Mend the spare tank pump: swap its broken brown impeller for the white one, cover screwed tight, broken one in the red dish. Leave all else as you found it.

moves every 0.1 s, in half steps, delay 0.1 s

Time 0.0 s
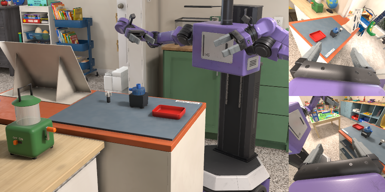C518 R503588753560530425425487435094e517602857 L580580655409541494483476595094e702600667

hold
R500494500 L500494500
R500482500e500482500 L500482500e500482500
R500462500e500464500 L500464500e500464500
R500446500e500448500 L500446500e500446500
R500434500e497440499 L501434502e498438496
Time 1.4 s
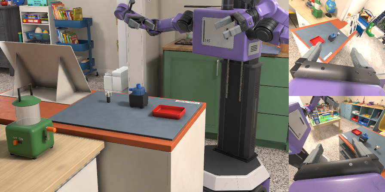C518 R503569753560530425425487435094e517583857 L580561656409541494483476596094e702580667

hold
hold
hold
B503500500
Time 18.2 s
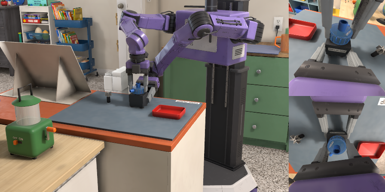C518 R494624648500600500600500503054e482559730 L495634651466542416407500538066e560554657

R501496502500360500500
R501496502500360500500e496534500
R500496500500360500500
R500496500498362501500e496534500
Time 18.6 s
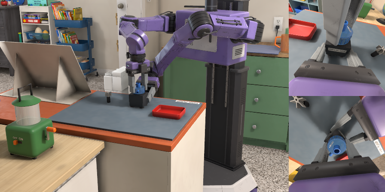C518 R494623648500600500558500582054e481565731 L495634651466542416407500538066e560554657

R500496500498362501500
R501496502498360501500e499534498
R500494500500364500500
R500494500500386500500e503528501
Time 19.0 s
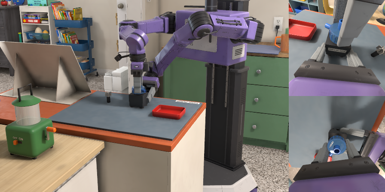C518 R494623648500600500490500599054e481570731 L495634651466542416408501538066e560554657

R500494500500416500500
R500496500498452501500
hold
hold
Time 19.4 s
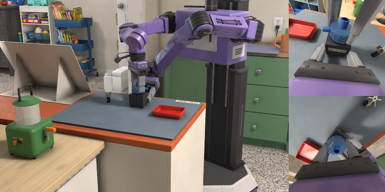C518 R493623648500600500453500589054e481572731 L495635651466542416407500538066e560554657

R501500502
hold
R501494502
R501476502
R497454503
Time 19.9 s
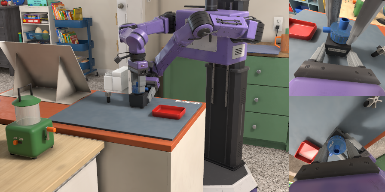C518 R493621648500600500453500588054e481572731 L495635651466542416407500538066e560554657

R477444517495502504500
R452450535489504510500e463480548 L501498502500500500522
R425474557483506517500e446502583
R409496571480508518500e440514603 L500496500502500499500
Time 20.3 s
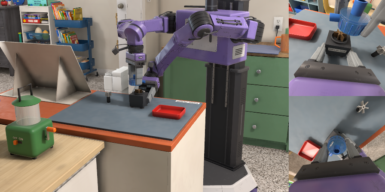C518 R487614653495600494455503589055e476568738 L495634651466542416407500538088e560554657

R399510578478508519500e443520615 L498486496509500496500
R398514578479510521500e452524624 L497472493519500493500
R398520578477508522500e463532621 L498454490530500488500
R399524578477510522500e473530623 L497444488539500484495
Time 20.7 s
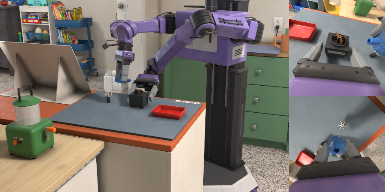C518 R470616666483597482459510591054e467572758 L495631650467551420407500538088e564550653

R399532576477508522500e483530620 L496438486543500482500
R402538574479508521500e492526616 L493440485544500482483
R406542572480508518500e500524610 L492446484544500482500
R414542566480508518500e507520600 L494454483543500482493
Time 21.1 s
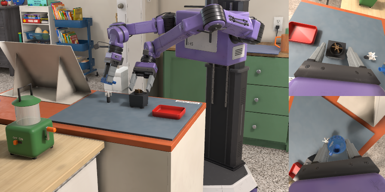C518 R451623680469590469462518591054e465577779 L493619648475575439408500538062e573545643

R429536555483506515500e509514582 L495464485535500486500
R447528542488504512500e509510558 L497474488528500489500
R470516525 L497486495
R487506510497502503500 L498494496
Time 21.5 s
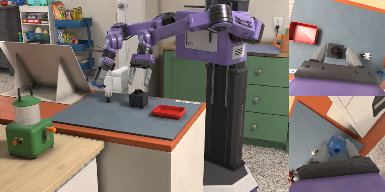C518 R442627687462585464463522590054e467579790 L493615646480584450408500538062e577546639

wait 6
L502500499
hold
hold
hold
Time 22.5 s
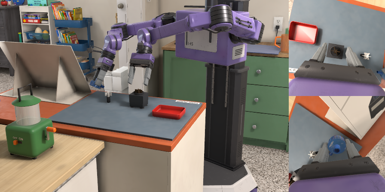C518 R442627687462585464463522590054e467579791 L493615646480585451408500538062e577546639

L500518500500500500490
L501534502500500500488
L501544502
L500536500
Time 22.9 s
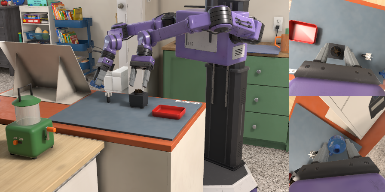C518 R442627687462585464463522590054e467579791 L493619646480585451408500538050e576547639

L500522500
hold
hold
L500500500501500502460
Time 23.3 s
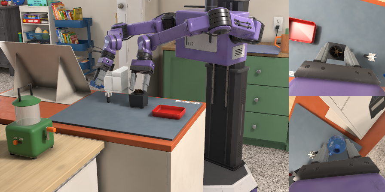C518 R442627687462585464463522590054e467579791 L493622646480585451408500538050e576548639

L500500500501500502460
L500500500500500500460
L500500500500500500490
L500496500500500500490
L500476500500500500490e505494497
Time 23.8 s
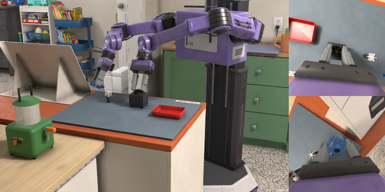C518 R442627687462585464463522590054e467579791 L493622646480585451408500538033e576548639

L500452500e510482498
L500432500e514474498
L504424498
L516424488500506500500
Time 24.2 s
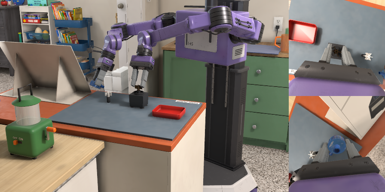C518 R442627687462585464463522590054e467579791 L493615646480585451408500538033e578545638

L533434471500516500500
L557460452500528500500e589490441
L575486434502536499500e615514425
L588506424502540499500e633534421
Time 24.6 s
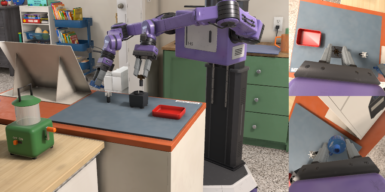C518 R442627687462585464463522590054e467579791 L501604639473585454414500550033e591542630

R500500500 L591512420500542500500e644540431
L592518422500542500500e645548446
L589526426499542498500e641554461
L577546438499536498500
